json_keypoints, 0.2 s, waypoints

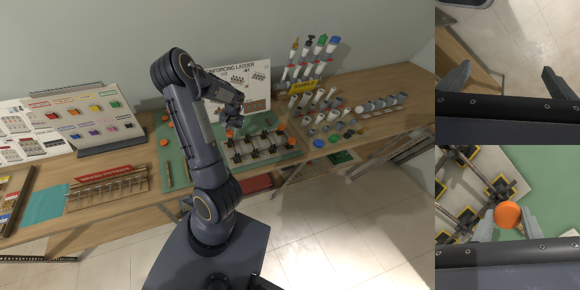R 163 -587 98, 0 0 -100, 100 9 0, 41. L 316 363 263, 0 0 -100, 0 100 0, 110. Base. Head -66 54. Camera 1 -67 746, 24 -53 -81, -91 -41 0
{"right": {"points": [163.2, -587.1, 217.7, 132.7, -589.7, 97.7, 193.1, -584.5, 97.6]}, "left": {"points": [315.9, 363.4, 383.0, 315.6, 428.2, 262.9, 315.6, 298.2, 263.1]}, "base": [0.0, 0.0, 0.000], "head": [-1.148, 0.950]}

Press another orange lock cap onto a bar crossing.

{"right": {"points": [114.4, -620.9, 217.5, 88.6, -622.7, 97.6, 139.4, -618.8, 97.4]}, "left": {"points": [315.6, 363.4, 383.1, 315.5, 428.3, 263.0, 315.5, 298.3, 263.1]}, "base": [0.0, 0.1, 0.000]}
